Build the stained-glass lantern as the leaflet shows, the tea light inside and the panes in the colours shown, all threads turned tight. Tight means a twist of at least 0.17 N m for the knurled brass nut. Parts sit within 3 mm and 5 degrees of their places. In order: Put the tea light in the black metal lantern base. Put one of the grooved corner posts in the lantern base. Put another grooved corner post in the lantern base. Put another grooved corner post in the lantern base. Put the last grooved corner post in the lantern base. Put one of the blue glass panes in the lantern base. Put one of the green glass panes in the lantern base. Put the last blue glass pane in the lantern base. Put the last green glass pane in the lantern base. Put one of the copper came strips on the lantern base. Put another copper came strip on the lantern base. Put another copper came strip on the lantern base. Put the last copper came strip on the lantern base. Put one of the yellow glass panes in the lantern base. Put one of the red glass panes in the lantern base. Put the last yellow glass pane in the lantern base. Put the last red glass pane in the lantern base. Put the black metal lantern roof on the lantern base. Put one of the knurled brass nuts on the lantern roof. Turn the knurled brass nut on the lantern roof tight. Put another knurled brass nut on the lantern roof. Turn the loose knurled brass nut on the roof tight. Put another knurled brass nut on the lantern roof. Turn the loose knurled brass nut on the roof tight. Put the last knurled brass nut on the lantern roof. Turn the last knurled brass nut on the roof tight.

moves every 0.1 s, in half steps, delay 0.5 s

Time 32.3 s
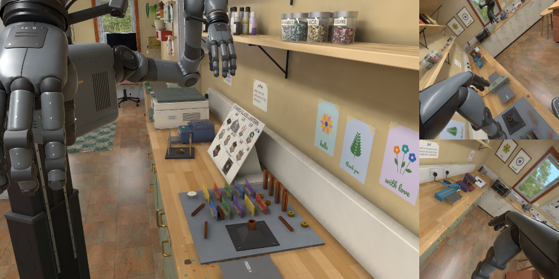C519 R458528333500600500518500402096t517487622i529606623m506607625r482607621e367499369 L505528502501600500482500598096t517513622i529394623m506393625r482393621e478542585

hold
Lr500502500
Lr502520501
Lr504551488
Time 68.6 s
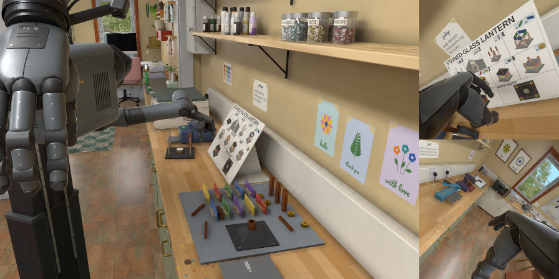C519 R459528333500600500518500402096t517487622i529606623m506607625r482607621e367498369 L499619610507600502419507441010t517473623i525436623m506456574r487460566e390586570

L585512399500504502500
L594516408500504502500
L603518420500506502500
L612518435e612504479
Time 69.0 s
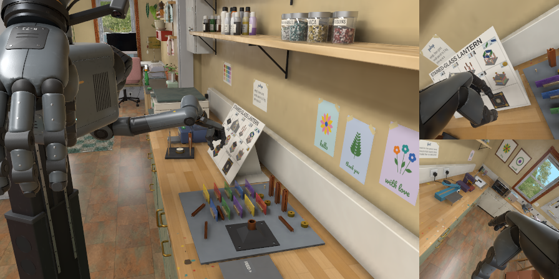C519 R459528333500600500518500402096t517487622i529606623m506607625r482607621e367499369 L511620584506600502417506444015t516476623i525432625m506456575r487460567e401593565

L618518447500504500500e613494481
L611516463500504500500
L594516476
L565510488
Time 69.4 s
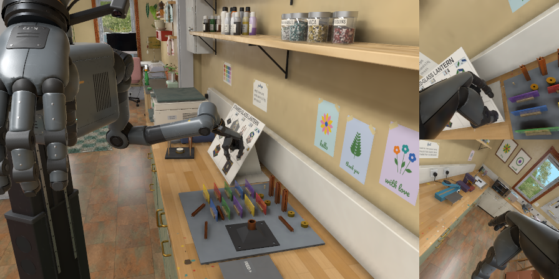C519 R459528333500600500518500402096t517487622i529606623m506607625r482607621e367499369 L529623563504600502416504446017t516477624i526431625m506456575r487460567e423598559

L540506495500502498500
L516504499
hold
hold
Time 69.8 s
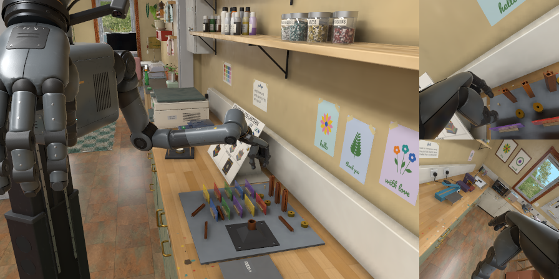C519 R459528333500600500518500402096t517487622i529606623m506607625r482607621e367499369 L553627552503600502414503449017t516477624i526431625m506456575r487460567e445596554

L500500502
hold
hold
hold
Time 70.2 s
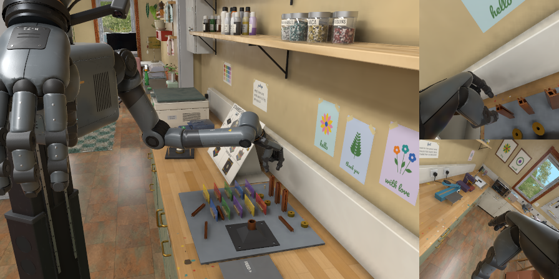C519 R459528333500600500518500402096t517487622i529606623m506607625r482607621e367499369 L561628551503600502413504450017t516477624i526431625m506456575r487460567e450595553

hold
L500512502
L500528502
L500542500
L500546500
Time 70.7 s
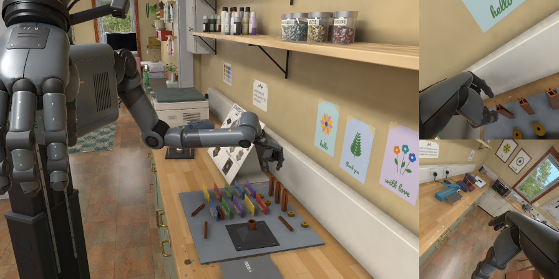C519 R459528333500600500518500402096t517487622i529606623m506607625r482607621e367499369 L561628551503600502414504450017t516477624i526431625m506456575r487460567e450595553

L498542500
L498532502
L500518502
L500506500
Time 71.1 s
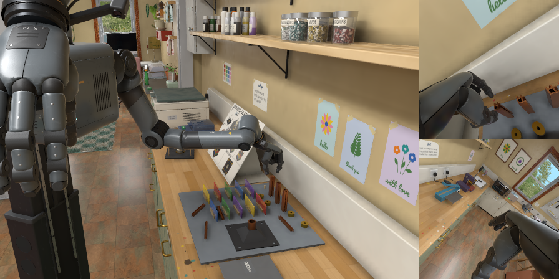C519 R459528333500600500518500402096t517487622i529606623m506607625r482607621e367499369 L561634551503600502413504450017t516477624i526431625m506456575r487460567e449595552

hold
hold
Lt501496500i500504500
Lt500494500i499507500
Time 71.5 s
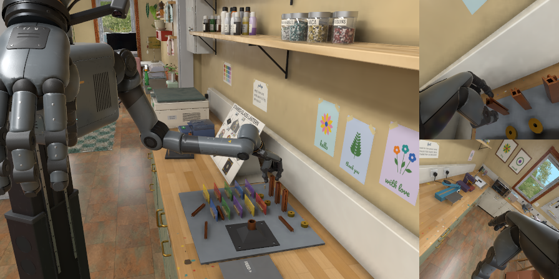C519 R459528333500600500518500402096t517487622i529606623m506607625r482607621e367499369 L561641551503600502413504450017t516477624i526431625m506456575r487460567e448595552

Lt500494500
Lt500495500i499507499
Lt500496500i499507499
Lt500496500i499506500
Lt501498499i500503499
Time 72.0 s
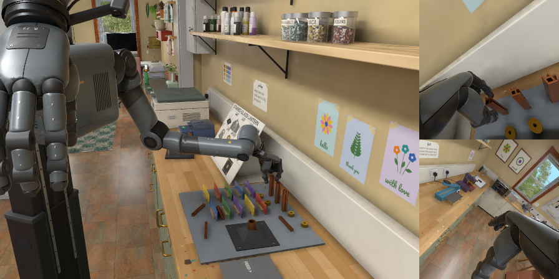C519 R459528333500600500518500402096t517487622i529606623m506607625r482607621e367499369 L561641551503600502413504450012t517474624i525434625m506456575r487460567e448595552

Lt501491498i499508497m500500498r500500498
Lt502486495i499513494m500500497r500500497
Lt502484495i499514494m500500497
Lt503484495i499515494m500500497r500500497
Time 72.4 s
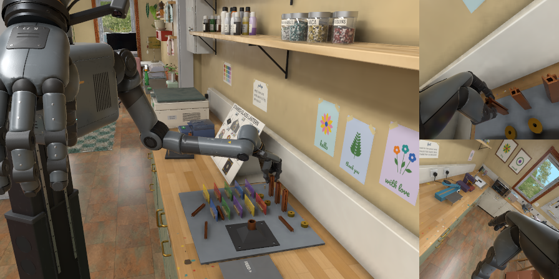C519 R459528333500600500518500402096t517487622i529606623m506607625r482607621e367499369 L561641551503600502413504450005t516470624i525440625m506456575r487460567e448595552

Lm500500497r500500497
Lm500500497r500500497
Lm500500497r500500497
hold
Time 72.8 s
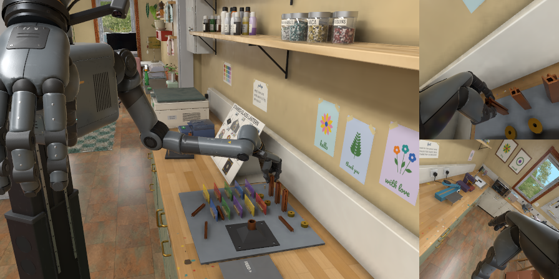C519 R459528333500600500518500402096t517487622i529606623m506607625r482607621e367499369 L561641551503600502413504450003t516468623i525442625m506456572r487460564e448595552

L500496500m500500497r500499497
L500486500
L498472500m500500497r500499498
L492454503498498500500
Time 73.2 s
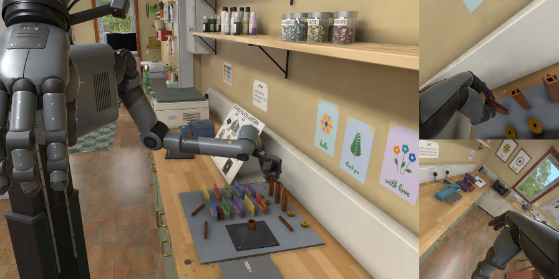C519 R459528333500600500518500402096t517487622i529606623m506607625r482607621e367499369 L561641551503600502413504450003t515468623i525442625m506456569r487460561e448595552

L480442507498494500500
L455440515500486502500m500499499r500499499
L428444528500478502500e453510511
L407444540500474500500
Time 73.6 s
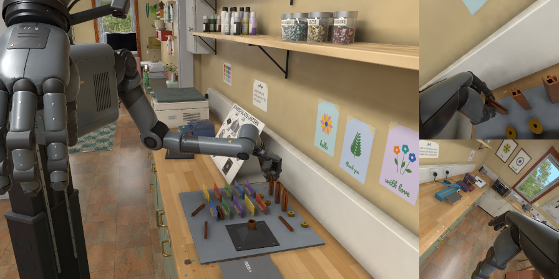C519 R459528333500600500518500402096t517487622i529606623m506607625r482607621e367499369 L561637551503600502414504450003t515468623i525442625m506456565r487458558e448595552

L397446548500470500500
L392450555500468502500
L392454561500468502500
L394460565500470502500e431502510
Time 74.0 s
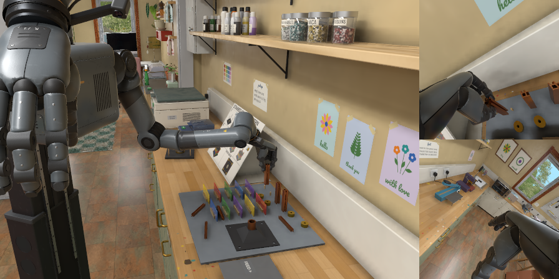C519 R459528333500600500518500402096t517487622i529606623m506607625r482607621e367499369 L552626555503600502419503442003t515468623i525442625m506455564r486458557e442597553

L395466570500470504500e430494530
L395472576500470504500e429486538
L399476578502470502500e428486522
L399480582502470502500t505484495e424478527
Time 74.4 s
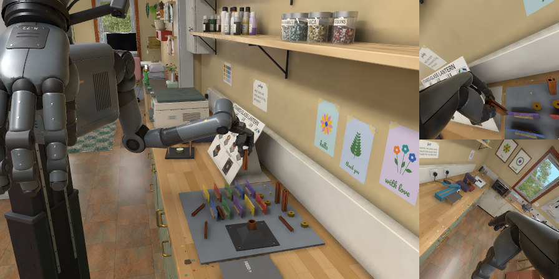C519 R459528333500600500518500402096t517487622i529606623m506607625r482607621e367499369 L529615567503600502434504425003t515468623i525442625m506455564r486457557e427599554

L401484582500470502500e424474529
L402486586500470502500e426470525
L404490588500470502500e428466524
L408494592500470500500e435468514
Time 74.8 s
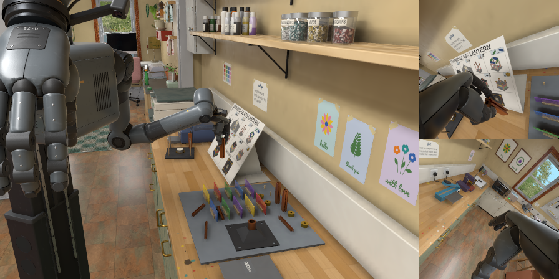C519 R459528333500600500518500402096t517487622i529606623m506607625r482607621e367499369 L507609582502600502452503413003t515468623i525442625m506455564r486457557e411597560

L412496595502468500500e437462518
L414502597502468502500e447464515
L418504599502470502500e462474506
L419508601500468500500e476486498
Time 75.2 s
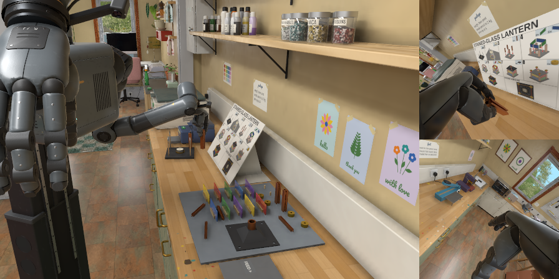C519 R459528333500600500518500402096t517487622i529606623m506607625r482607621e367499369 L484606603501600502475502403003t516468623i525442625m506455564r486457557e395591565

L423510603502468500500e488490503
L429514606502468500500e497492512
L437516604502468500500e509498517
L448518593502470500500e523508515
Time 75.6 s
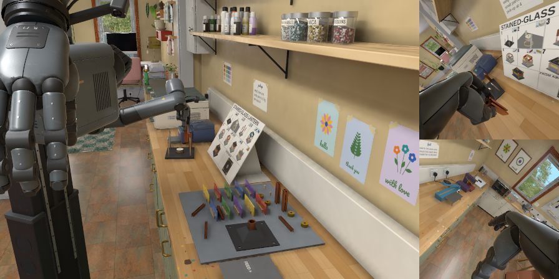C519 R459528333500600500518500402096t517487622i529606623m506607625r482607621e367499369 L468607622500600503495503400003t516468623i525442625m506455564r486457557e384584567

L461516576502476500500
L475512551502484500500
L486506529502490500500
L495502514
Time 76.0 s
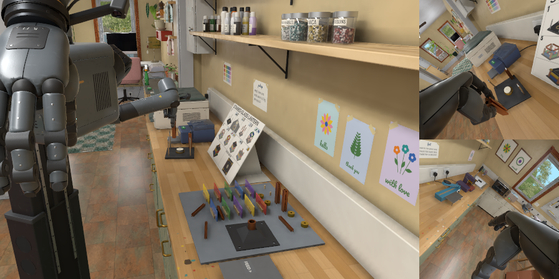C519 R459528333500600500518500402096t517487622i529606623m506607625r482607621e367498369 L451610647499600502521502402003t516468623i525442625m506455564r486457557e383582570

hold
L500498500502500500500
hold
hold
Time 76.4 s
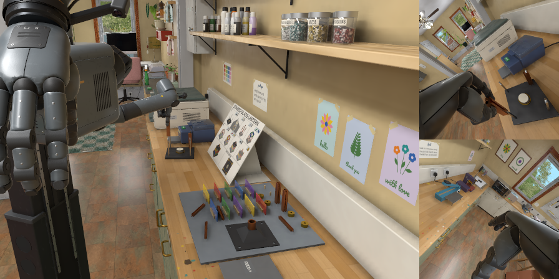C519 R459528333500600500518500402096t517487622i529606623m506607625r482607621e367499369 L446613657499600503532503405003t516468623i525442625m506455564r486457557e387583573

hold
hold
L502506500500496500500
L502512500500492500500
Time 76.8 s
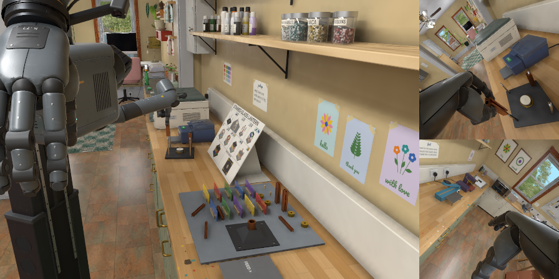C519 R459528333500600500518500402096t517487622i529606623m506607625r482607621e367499369 L446613657499600503532503405003t516468623i525442625m506455564r486457557e387583573

L502514500500494500500
L502512500
L500510500
L498508500
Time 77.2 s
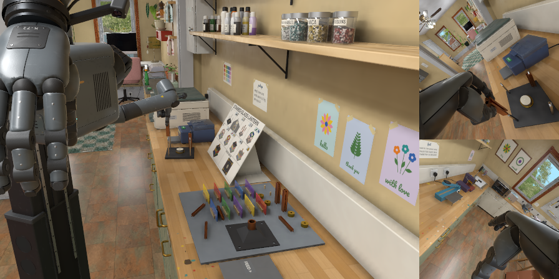C519 R459528333500600500518500402096t517487622i529606623m506607625r482607621e367499369 L446613657499600503533504406003t516468623i525442625m506455564r486457557e387583573

L498506500
hold
hold
hold
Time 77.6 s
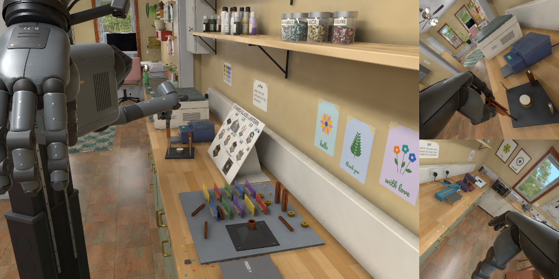C519 R459528333500600500518500402096t517487622i529606623m506607625r482607621e367499369 L446616657499600503536504407003t516468623i525442625m506455564r486457557e389584572

L500506500
L500514500
L500524500
L500530500
L500544500
